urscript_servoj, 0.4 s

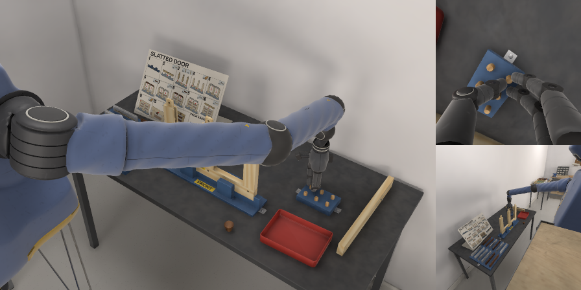R joints 70 34 -84 40 -74 -6 64, 940 -510 28, 0 0 -100, 87 50 0, 2, tips 0 -14 176, 15 14 178, -15 6 176. Torso joints 807. Base. Camera -350 -1003 1331, 62 45 -64, 59 -80 0
servoj([1.2261, 0.5988, -1.4716, 0.6993, -1.2882, -0.1114, 1.1229])
rq_move(252)
set_thumb([0.000, -0.014, 0.176])
set_index([0.015, 0.014, 0.178])
set_middle([-0.015, 0.006, 0.176])
set_torso([0.807])
set_base([0.000, 0.000, 0.0000])

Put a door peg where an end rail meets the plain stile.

servoj([1.2468, 0.6337, -1.4529, 0.7733, -1.3250, -0.1304, 1.1603])
rq_move(255)
set_thumb([0.000, -0.010, 0.175])
set_index([0.015, 0.010, 0.176])
set_middle([-0.015, 0.007, 0.176])
set_base([0.000, 0.000, -0.0002])
